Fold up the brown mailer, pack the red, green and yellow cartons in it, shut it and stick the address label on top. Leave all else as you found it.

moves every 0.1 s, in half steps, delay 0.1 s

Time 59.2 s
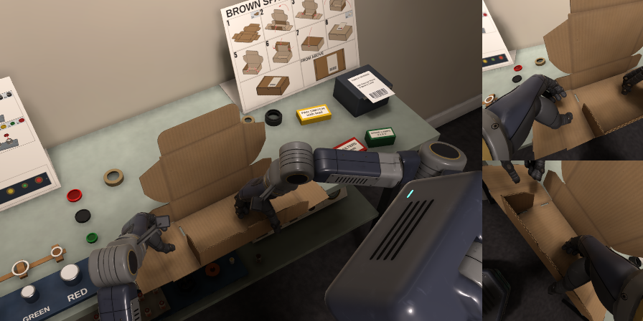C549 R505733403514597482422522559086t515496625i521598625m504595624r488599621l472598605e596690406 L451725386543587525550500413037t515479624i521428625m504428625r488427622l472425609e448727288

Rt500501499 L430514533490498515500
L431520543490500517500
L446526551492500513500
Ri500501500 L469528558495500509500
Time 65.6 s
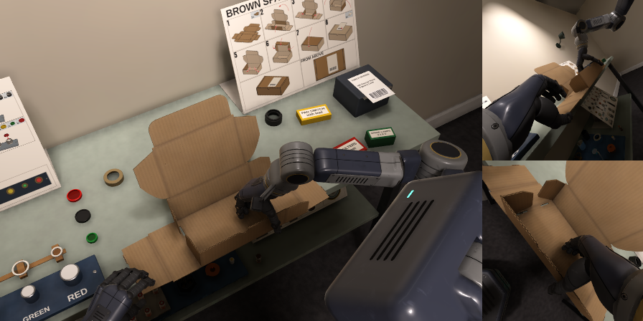C549 R505733403513597482422522559086t515496625i521598626m504595624r488599621l472598605e596690406 L443735358540564566466577445036t515479624i521428625m504427625r488427622l472426609e474740276

L504516536e490496499
L507504541
L509500539500500500500
L505500522
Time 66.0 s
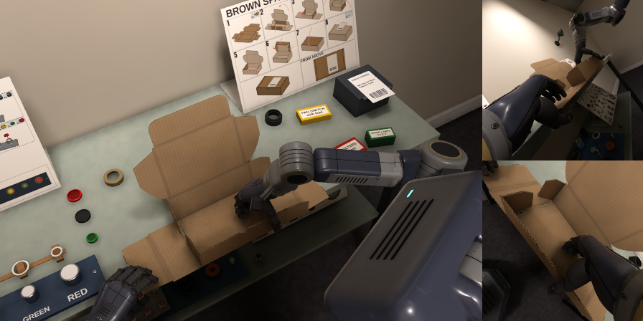C549 R505733403513597482422522559086t515496624i521598625m504595624r488599621l472598605e596689406 L445738365540564565466576445036t515479624i521428625m504427625r488427622l472426609e472739277

L501502508
hold
hold
L492502481
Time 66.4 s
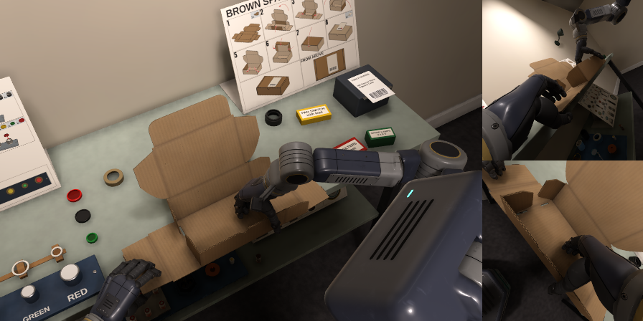C549 R505733403514597482422522559086t515496624i522598625m504595624r488599621l472598605e596689406 L445738367540564565466577445036t515479624i521428625m504427625r488427622l472426609e472739277

Rt499500499 L487502459
Ri499500500 L489486459
L495466472
L492444501
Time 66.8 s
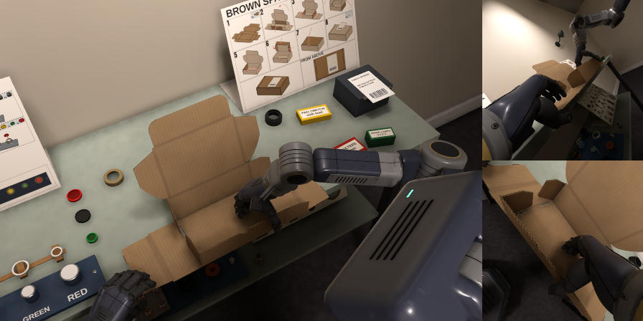C549 R505733403514597482422522559086t515496624i521598625m504595624r488599621l472598605e596689406 L443736359540564566466577445036t515479624i521428625m504427625r488427622l472426609e474740276

L487430528496500497500
Rt500500501i500500501 L484442548487502490500
L481466561478502483500e425470509
L480490569467502476500e422462518
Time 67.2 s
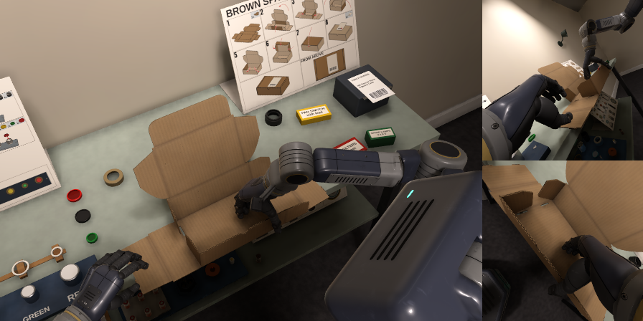C549 R505733403514597482422522559087t515494624i521598626m504595624r488599621l472598605e596689406 L441723365544566561470574440036t515479624i521428625m504427625r488427622l472426609e465737277

Rt500502501m500524498 L477506573460502471500e423456532
L477512575458500469500
Ri500500499 L477516575456500469500
Rt501503500 L477518575456502469500
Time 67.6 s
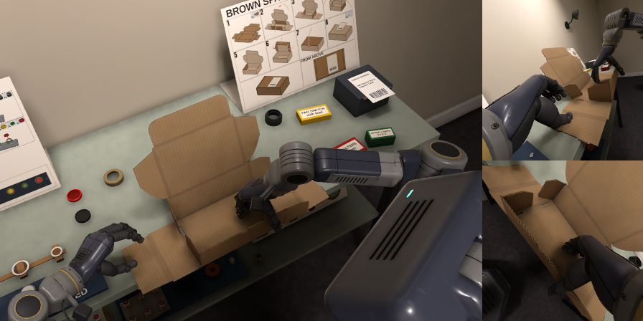C549 R505733403513597482422522559087t515494624i521598626m504595624r488599621l472598605e596689406 L437723380560570539483558420036t515479624i521428625m504427625r488427622l472426609e448727284

L477518575456502469500
L479518573456500469500
L487518570458500473500
Rm501525498 L510520561471500481500
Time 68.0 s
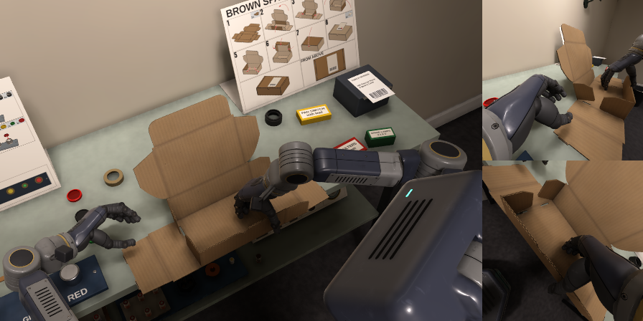C549 R504733403514597482422522559085t515497624i521598625m504595624r488599621l472598605e596689406 L433726395577563515492531405036t515479624i521428625m504427625r488427622l472426609e436713301

L535520552484500488500
L552520544491500495500e515506520
L561520539e517518504
L560516529
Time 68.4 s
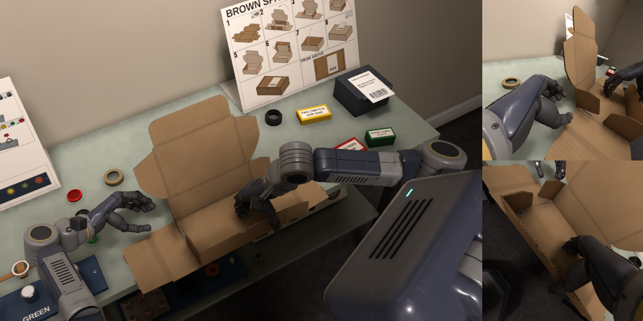C549 R505733403513597482422522559085t516497624i521598625m504595624r488599621l472598605e596689406 L442730405581558507494521402036t515479624i521428625m504427625r488427622l472426609e437707313

Rt499500500 L550508516
L534498498
Rt499499500 L520490483
Rm500525498 L512490480
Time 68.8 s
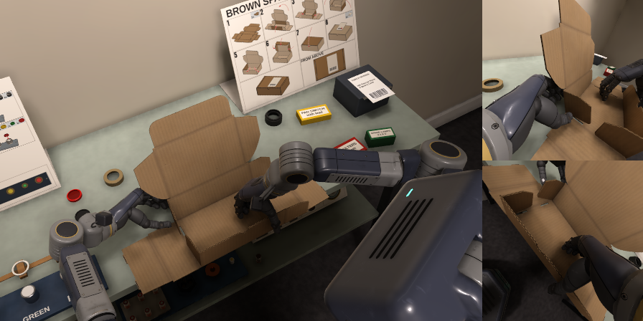C549 R505733403513597482422522559085t515496624i521598625m504595624r488599621l472598605e596689406 L452730406581558507494521402037t515479624i521427625m504427625r488427622l472426609e440714309

Ri499500501 L508496487
L497506506i499501500
L485512526
Ri499500500 L487510524
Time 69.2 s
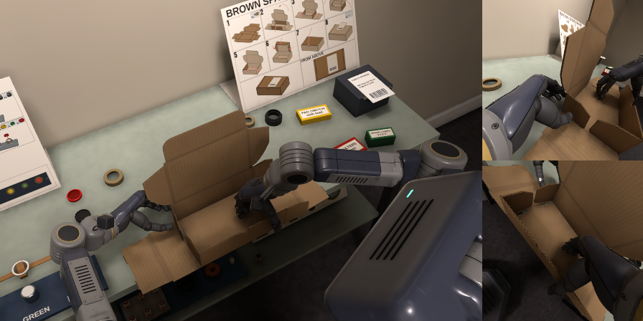C549 R505733403513597482422522559086t515495624i521598626m504596624r488599621l472598605e596690406 L452730407581558507494521402036t515479624i521428625m504427625r488427622l472426609e441713310

Rm500524498
Li501500500
Ri499501499
Rt500501500
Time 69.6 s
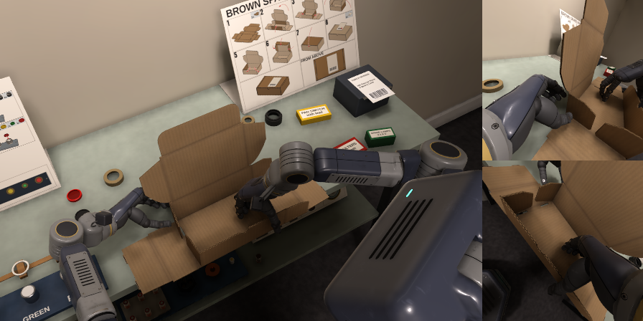C549 R504733403513597482422521559087t515495624i521597626m504596624r488599621l472598605e596690406 L451730408581558507494521402036t515479624i521428625m504427625r488427622l472426609e441713311

Rt500502501 L474496489
L442484469
Rm500523499 L428476459502500500500e471476481
L428476457502500502500
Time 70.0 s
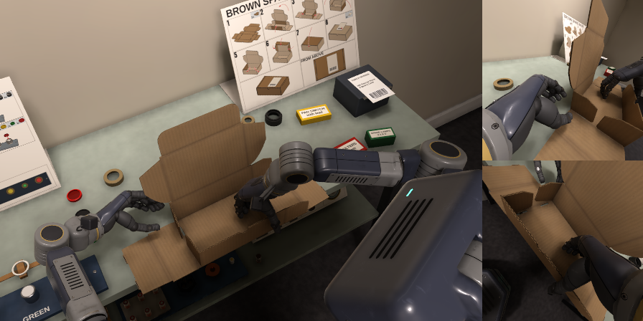C549 R504733403513597482422522559086t515495625i520598625m504596624r488599621l472598605e596689406 L441727402581558508494522403036t515479624i521428625m504427625r488427622l472426609e437710309

L451480450511500511500
Ri500501500 L485484443527498519500
L510488436537498526500
Rm500523499 L522488433544498533500
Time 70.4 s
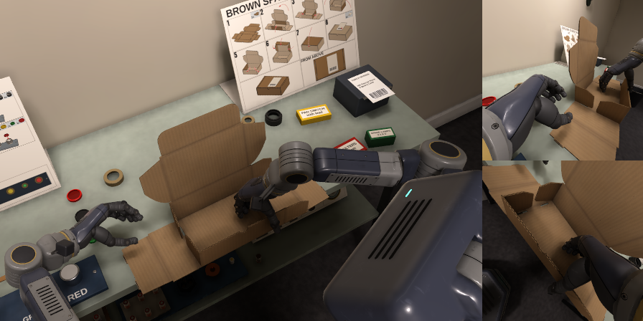C549 R504733403513597482422522559086t515496625i520598625m504596624r488599621l472598605e596689406 L435724391575564517492534406036t515479624i521428625m504427625r488427622l472426609e436713300

Rt500501500i501501500 L528490432547498534500e557566422
L530490434546498532500e566560433
L530492434546500532500e576556446
Rt499501499 L528496434546500532500e583552457
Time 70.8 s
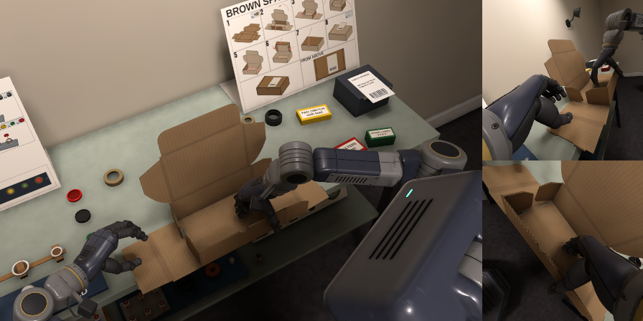C549 R504733403513597482422522559085t515496625i521598625m504596624r488599621l472598605e596689406 L441721375553571547479565427036t515479624i521428625m504427625r488427622l472426609e453731280

L524506436542500529500
Rm499522499 L517520443533500522500
L506542453520500514500
Rt500499500 L497562462509502505500
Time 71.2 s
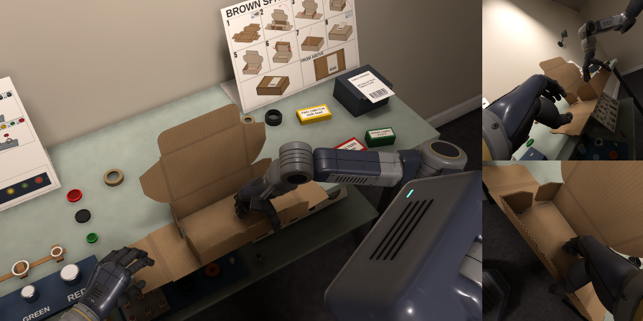C549 R505733403513597482422522559085t515497624i521598625m504596624r488599621l472598605e596689406 L444723363540565565468576444036t515479624i521428625m504427625r488427622l472426609e467737276

L493570477
Ri501501500 L493568493498502500500
L496548513
L502524530
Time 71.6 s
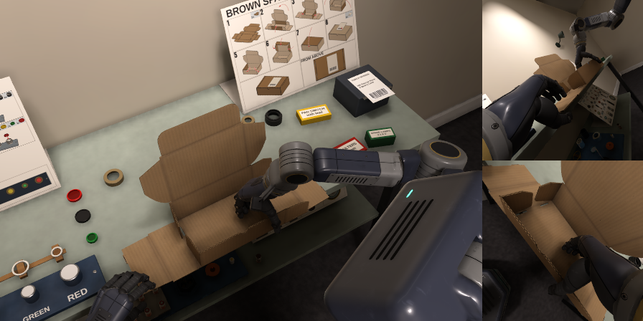C549 R504733403513597482422521559086t515495624i521598626m504596624r488599621l472598605e596689406 L443737359540564566467577445036t515479624i521428625m504427625r488427622l472426609e474740276

Rm499521500 L507508539
Rt500501501 L509502541
L508500529
L502500514
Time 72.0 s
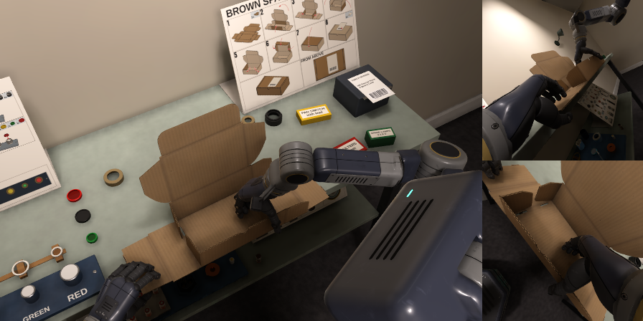C549 R504733403513597482422521559087t515495624i521598626m504596624r488599621l472598605e596689406 L445738367540564565466576445036t515479624i521428625m504427625r488427622l472426609e472739277

Ri501501499
Rt501502500i501501499
Rm498521499
Ri499500500 L500484504
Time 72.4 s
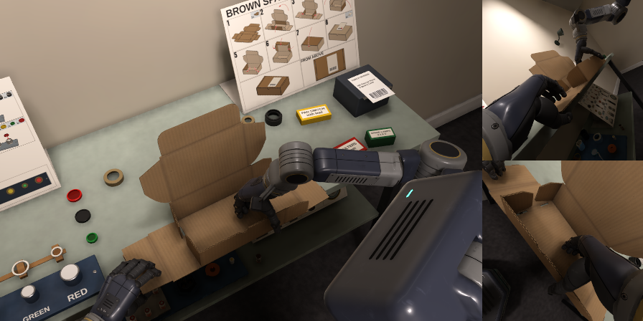C549 R504733403513597482422522559086t515496624i522599625m504596624r488599621l472598605e596689406 L445738367540564565466577445036t515479624i521428625m504427625r488427622l472426609e472739277

Ri499499501m499521500 L501458508e485494494
Rm499521500 L504444514498504500500
L506442517496508502500t500499500
L513444523496512502500
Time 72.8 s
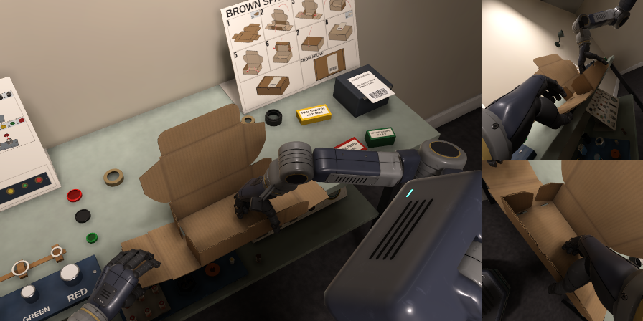C549 R504733403513597482422522559086t515496624i521599625m504595624r488599621l472598605e595689406 L446729369541565564465576445037t515479624i521428625m504427625r488427622l472426609e469738277

L516446528496514502500
Rt500500501i500499500 L518450532494514503500
L520452534494516503500t500497500
Rm500521500 L525456535496518502500
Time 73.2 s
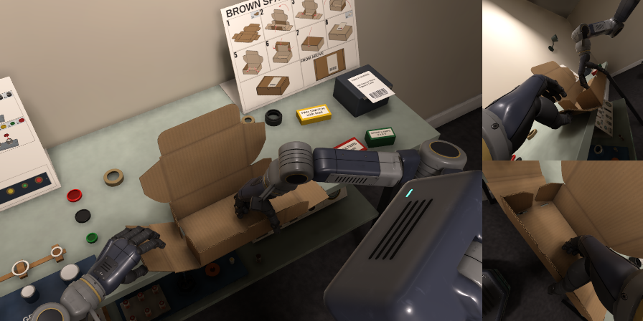C549 R504733403513597482422521559087t515494625i521598625m504595624r488599621l472598605e596689406 L450716375547569555456572447037t515480625i521428625m504427625r488427622l472426609e455732281

Rt499502500 L529462539498518502500
L533468540498518502500
L537472542498516502500t499497499e466472533
L541478541500514500500
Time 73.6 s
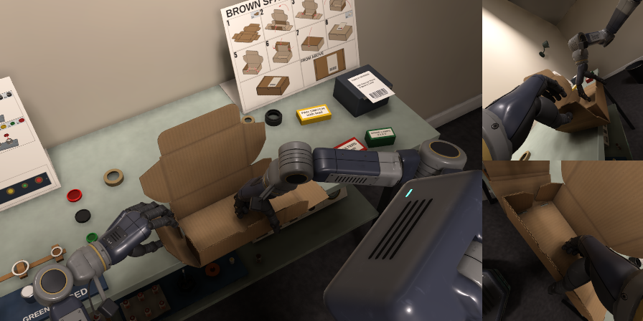C549 R504733403513597482422521559085t515496625i521598625m504595624r488599621l472598605e596689406 L457708382552571548448571452036t515479625i521428625m504427625r488427622l472426609e448727287

L543486539500514500500
Rm500522500 L543492539500510500500
L543498535500508500500
Ri499499500 L529502525t500499500
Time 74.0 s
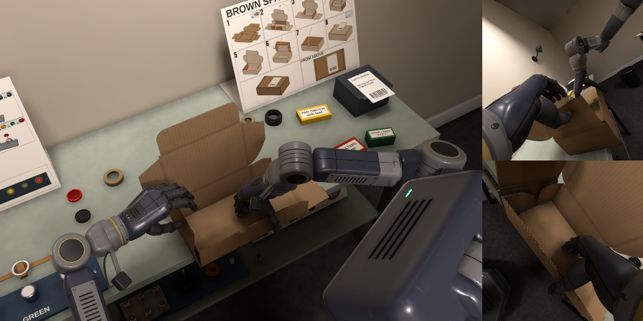C549 R504733403513597482422521559085t515496625i521598625m504595624r488599621l472598605e595689406 L466705389556571543444570457035t515477624i521428625m504427625r488427622l472426609e444723295

hold
Rm500523499 Lt500499500
hold
Lt500498500i500502500m500501500r500502500l500502500
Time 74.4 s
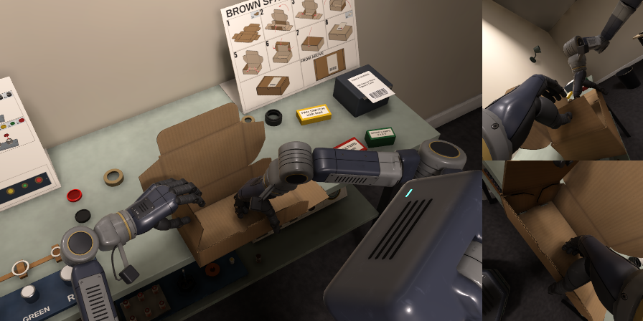C549 R504733403513597482422521559085t515496625i521597625m504595624r488599621l472598605e595689406 L469705391556571542443570457035t515478624i521428625m504427625r488427622l472426609e444722297

Rt500500499 L483494490500496498500t500495500i500505500m500505500r500505500l500505500
L458482471500492498500r500505500l500505500e491498473
Ri500501500 L440480459500490500500t500501500i500505500m500505500r500505500l500505500e488496465
L432484456502490500500t500499500i500501500m500499500r500506500l500505500e490498467
